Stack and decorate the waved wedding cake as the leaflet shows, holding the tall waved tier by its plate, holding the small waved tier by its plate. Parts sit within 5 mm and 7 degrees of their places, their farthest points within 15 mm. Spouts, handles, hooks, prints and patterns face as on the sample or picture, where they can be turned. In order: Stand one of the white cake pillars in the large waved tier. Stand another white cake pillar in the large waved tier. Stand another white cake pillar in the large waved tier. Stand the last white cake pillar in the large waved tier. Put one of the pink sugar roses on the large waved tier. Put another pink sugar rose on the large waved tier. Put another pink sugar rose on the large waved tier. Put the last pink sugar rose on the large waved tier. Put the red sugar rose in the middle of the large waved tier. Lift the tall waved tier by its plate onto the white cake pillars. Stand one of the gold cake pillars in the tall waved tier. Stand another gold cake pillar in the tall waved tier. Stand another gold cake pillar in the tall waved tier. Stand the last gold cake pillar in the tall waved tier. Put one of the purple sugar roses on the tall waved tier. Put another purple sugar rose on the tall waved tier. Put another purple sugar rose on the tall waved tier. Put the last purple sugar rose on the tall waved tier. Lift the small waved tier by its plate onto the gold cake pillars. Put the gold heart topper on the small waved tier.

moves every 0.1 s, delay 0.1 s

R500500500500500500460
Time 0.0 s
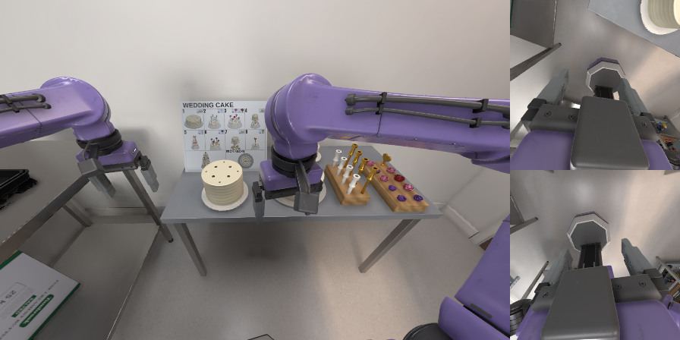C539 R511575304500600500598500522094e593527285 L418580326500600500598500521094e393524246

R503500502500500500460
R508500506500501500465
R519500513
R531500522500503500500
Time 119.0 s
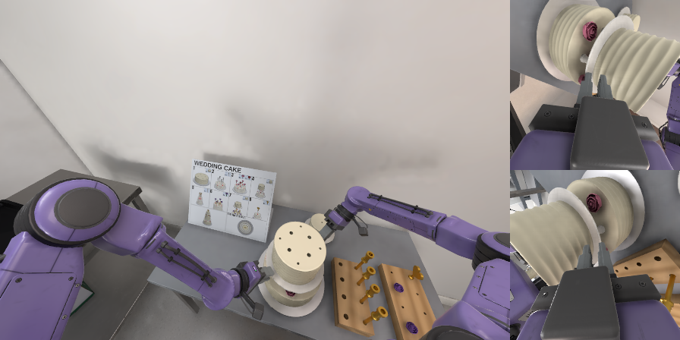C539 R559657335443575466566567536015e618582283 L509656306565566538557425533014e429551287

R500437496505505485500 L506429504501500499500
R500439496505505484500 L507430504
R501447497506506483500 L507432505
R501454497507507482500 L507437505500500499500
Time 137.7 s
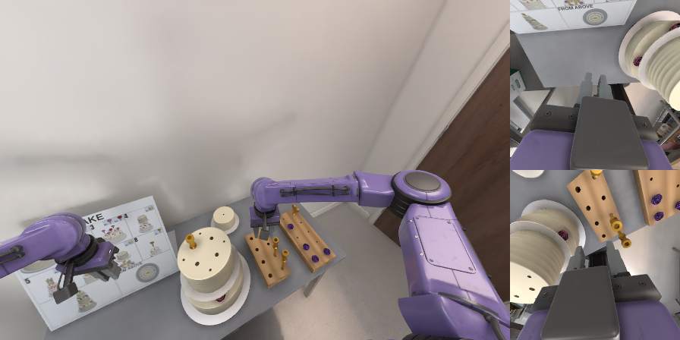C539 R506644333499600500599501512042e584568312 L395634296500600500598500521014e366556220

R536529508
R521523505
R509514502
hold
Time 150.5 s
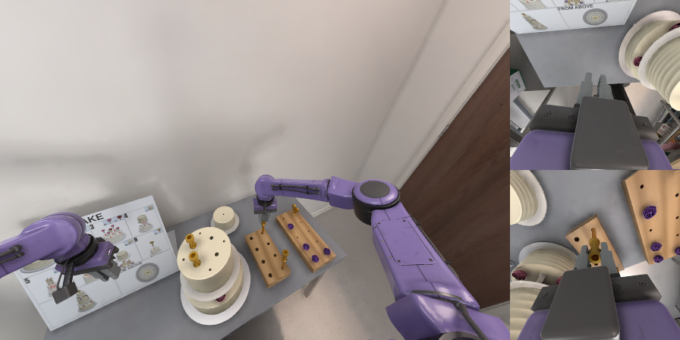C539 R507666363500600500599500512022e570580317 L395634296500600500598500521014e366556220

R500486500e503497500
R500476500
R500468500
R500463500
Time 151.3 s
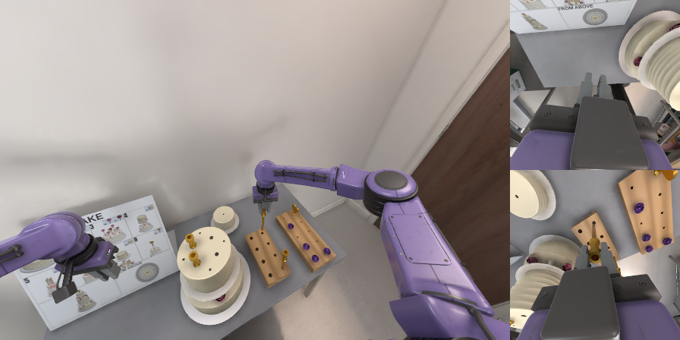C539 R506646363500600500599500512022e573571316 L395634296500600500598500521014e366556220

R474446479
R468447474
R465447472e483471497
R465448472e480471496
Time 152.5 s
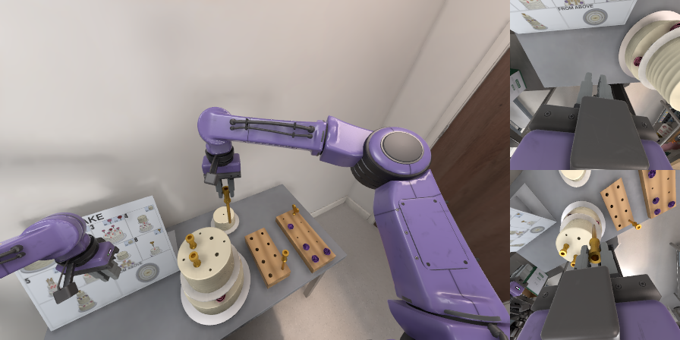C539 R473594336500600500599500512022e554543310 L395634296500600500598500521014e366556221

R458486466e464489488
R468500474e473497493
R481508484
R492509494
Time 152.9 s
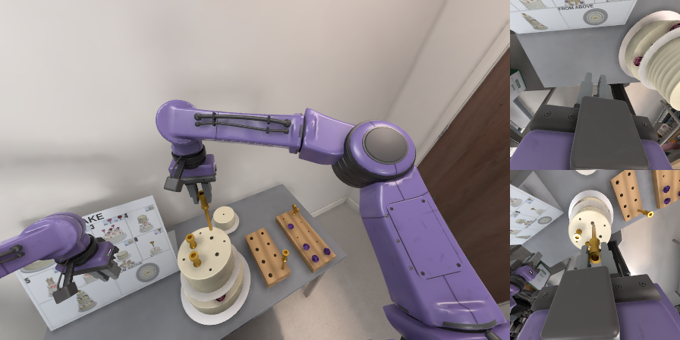C539 R461589327501600500599499512022e542538306 L395634296500600500598500521014e366556221

hold
hold
hold
hold
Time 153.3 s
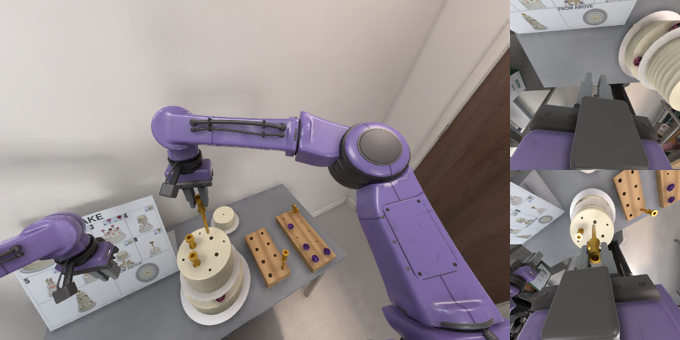C539 R459591325500600500599500512022e541538306 L395634296500600500598500521014e366556220

R500504500
R501508500500500499500
R502512500
R501514500501500498500
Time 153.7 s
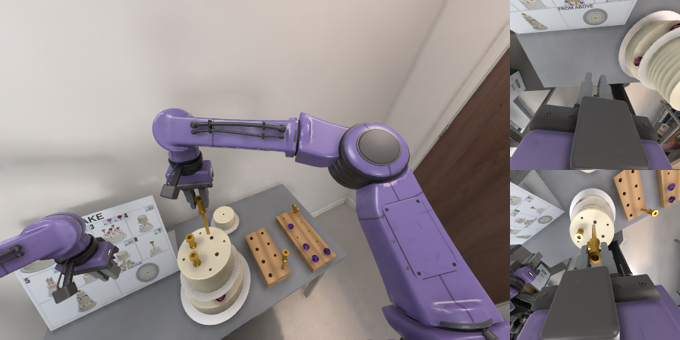C539 R459592325500600500599500512022e541539306 L395634296500600500598500521014e366556220

R501515499
R500515499
R500516499
R501518500e500509506
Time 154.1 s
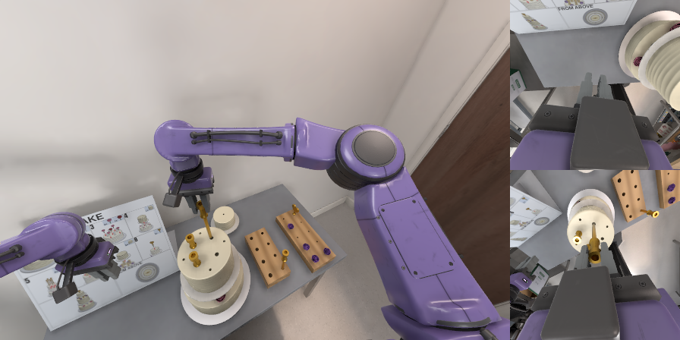C539 R459597325502600501599498512022e540540307 L395634296500600500598500521014e366556220

R501524500e500511507
R501530500e500515509
R500537500e499516508
R500542500500500499500e498519509
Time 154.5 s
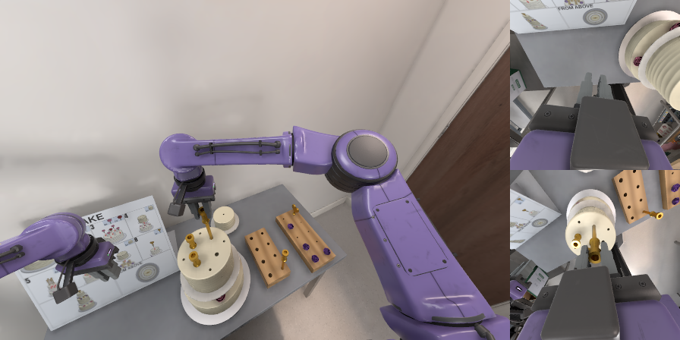C539 R459605325502600502599498512022e540543309 L395634296500600500598500521014e366556221

R500543501
R500543501
R501542501
R501540500e498518506
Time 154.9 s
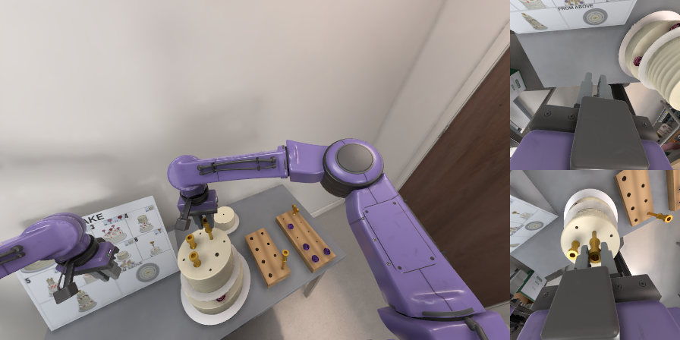C539 R459618325502600501599497512022e540549311 L395634296500600500598500521014e366556221

R501533500e498518506
R501526500
R501520501
R501516500
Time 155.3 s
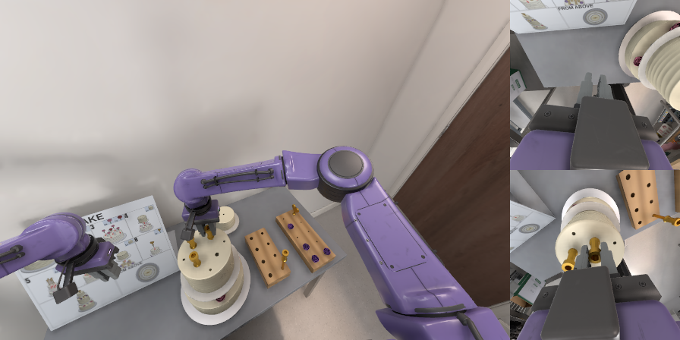C539 R459627325502600501599498512022e539554313 L395634296500600500598500521014e366556221

hold
hold
hold
hold
R501503500499500499516
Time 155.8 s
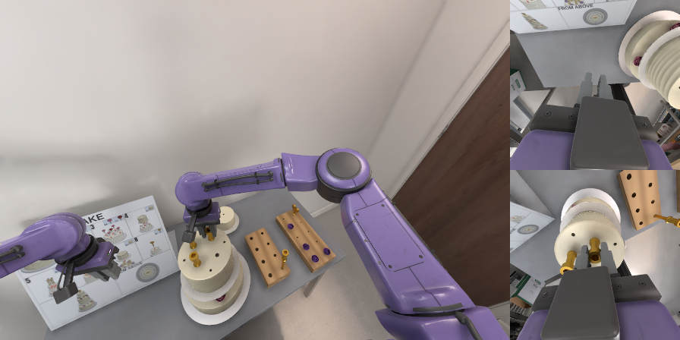C539 R459629325502600502599498512022e539555314 L395634296500600500598500521014e366556221

R501501500
R500500500
R500496501500500500500
R500492500
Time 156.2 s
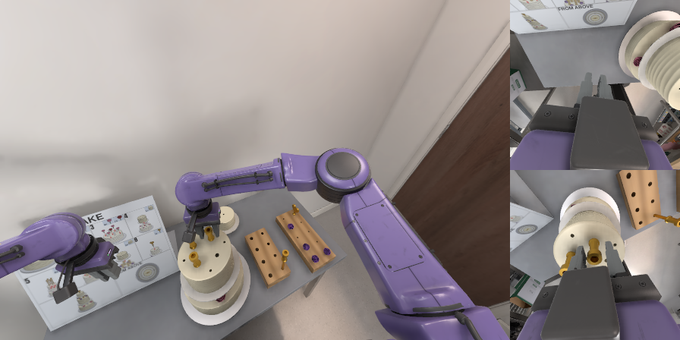C539 R459630325503600501599497512038e539555313 L395634296500600500598500521014e366556220

R501485500
R500471500e503487496
R503461500e506482495
R517468499e521484498
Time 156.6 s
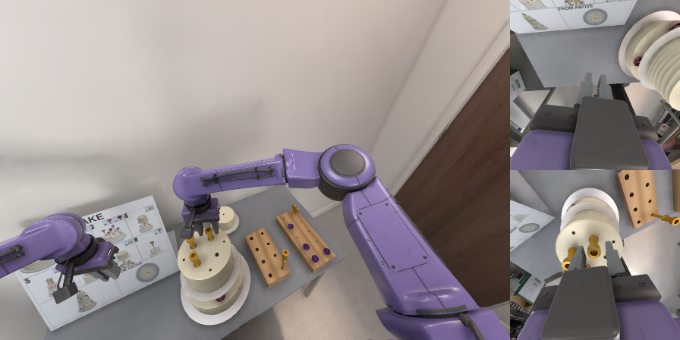C539 R459623325502600501599498512038e539553312 L395634296500600500598500521014e366556220

R536486498500500500504e536489502
R551508498e549498505
R558522499e554505505
R559530499499500501500e555510503
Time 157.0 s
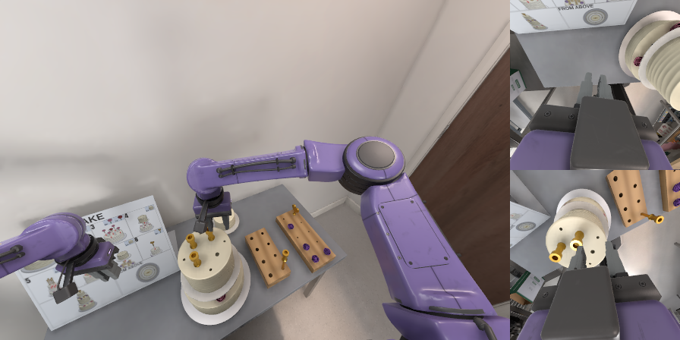C539 R471619325502600502599498512038e550548313 L395634296500600500598499521014e366556221

R559533498e555513501
R558533498e554516498
R558533497e553518495
R559533497e553520491
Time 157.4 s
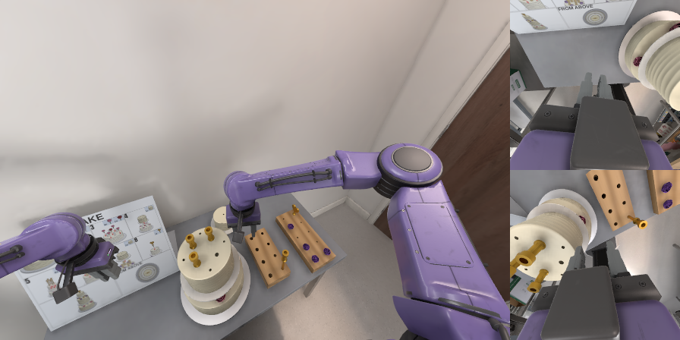C539 R491630324501600501599499512042e569552313 L395634296500600500598499521014e366556220

R559532498
R559533498499500500500
R557533498
R552533497e544522479
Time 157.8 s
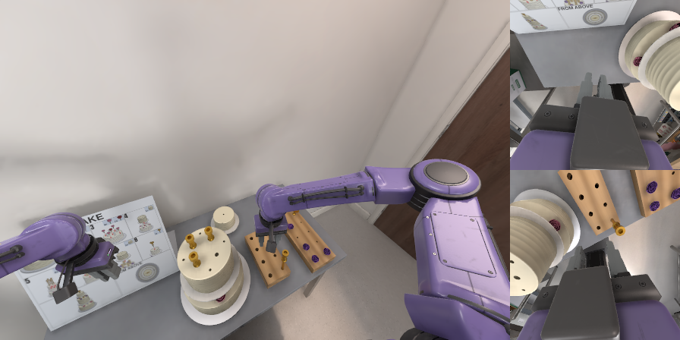C539 R511641323500600500599499512042e587559309 L395634296500600500598500521014e366556220

R545532498500500500500e537522480
R531528498e525519486
R517522500
R506513500
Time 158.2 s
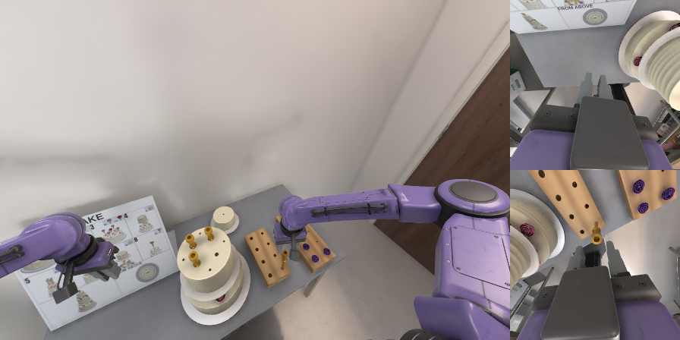C539 R525652323500600500599500512042e600566302 L395634296500600500598500521014e365556220

R501506500
hold
R500500500
hold
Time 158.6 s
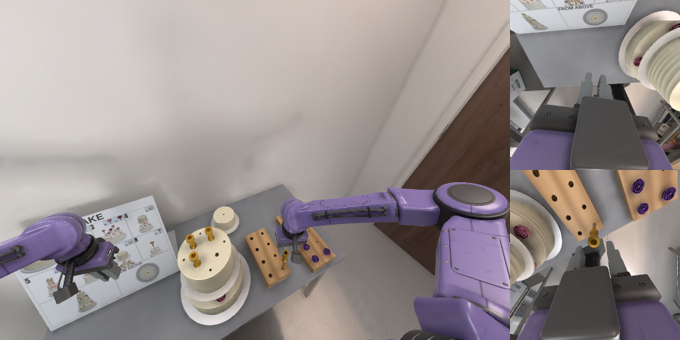C539 R526654323500600500599500512042e601568302 L395634296500600500598500521014e366556220

R500501500
R499507501
R498514502
R498522502
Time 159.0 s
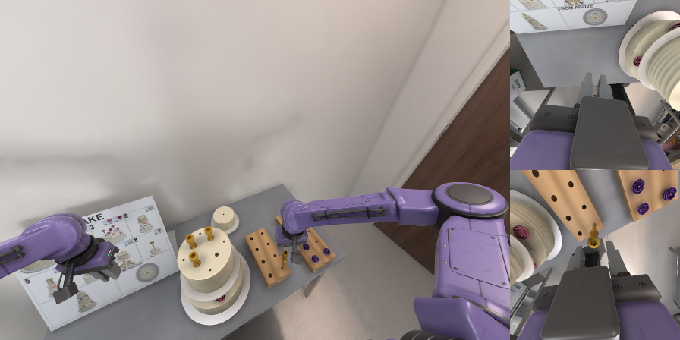C539 R526655323500600500599500512042e601568302 L395634296500600500598500521014e366556220

R499527501
R500526501
R500521500
R500512500
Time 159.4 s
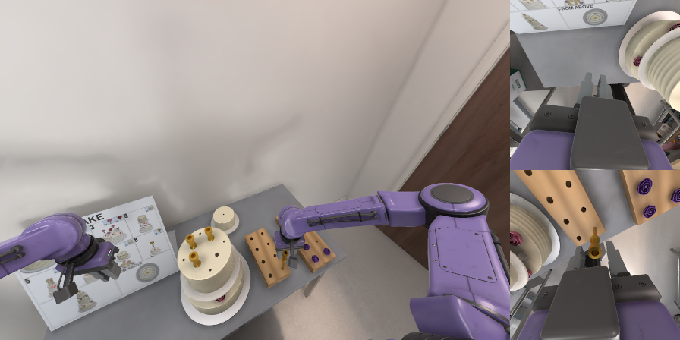C539 R526664323500600500599500512042e598571305 L395634296500600500598500521014e366556220

hold
R500501500
hold
R500500500500500500460
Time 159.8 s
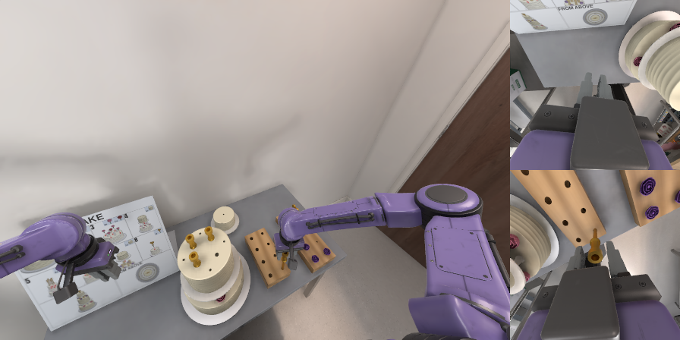C539 R525666323500600500599500512042e597572305 L395634296500600500598500521014e366556220

R500500500500500500460
R500500500500500500475
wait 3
R500499500
R500493500e505500497
R500486500
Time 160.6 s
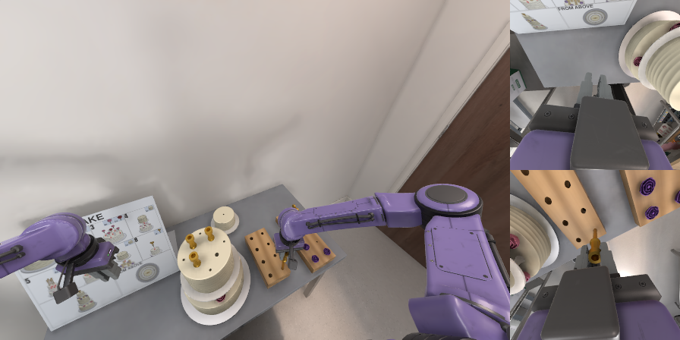C539 R525666324500600500599500512022e597572305 L395634296500600500598500521014e366556220

R500476500
R500468500
R500463500
R499461499e508485492
